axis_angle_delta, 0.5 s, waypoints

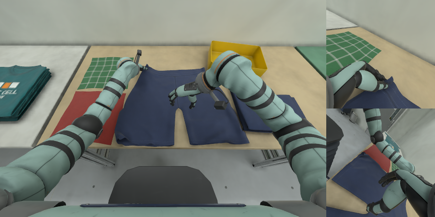R 384 -72 141, 0 0 -100, 26 97 0, 56, tips 13 5 104, 18 73 105, 3 74 105. L 704 103 43, 47 -67 -58, -60 -72 34, 0, tips 14 -34 105, 19 -43 106, 3 -40 105. Base. Head 0 52. Camera 121 -1 528, 54 0 -84, 0 -100 0

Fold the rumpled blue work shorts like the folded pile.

right gripper: 5.6; thumb: 0.0 0.0 0.0; index: 0.0 0.1 0.0; middle: 0.0 0.0 0.0
left position: 0.1 -3.3 0.0; rotation: -0.14 -0.67 -0.73 0.1; thumb: 0.4 -3.6 -2.0; index: -0.4 2.5 -1.3; middle: 0.2 1.1 -0.7
base: 0.0 3.2 0.0
head: 0.1 -0.2
